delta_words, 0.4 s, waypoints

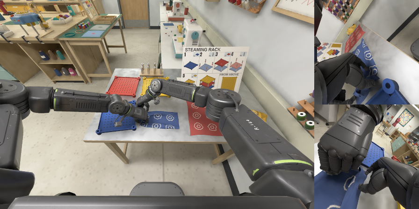R -85 539 400, 1 99 -13, -100 2 6, 17, tips 13 19 105, 13 60 105, 5 36 62, -8 34 55, -18 33 50. L -83 540 323, -1 99 14, -100 0 -5, 17, tips 13 -19 105, 12 -60 105, 5 -36 62, -8 -34 55, -18 -33 50. Base. Head 0 50. Camera 565, 0 77 64, 100 0 0

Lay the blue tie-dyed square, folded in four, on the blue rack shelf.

R right 9 up 36 tipaway 0 open 1t500500500i500500500m500500500l500500500 L right 9 up 37 near 3 tipaway 0 close 1t500500500i500500500m500500500r500500500l500500500 B500500500
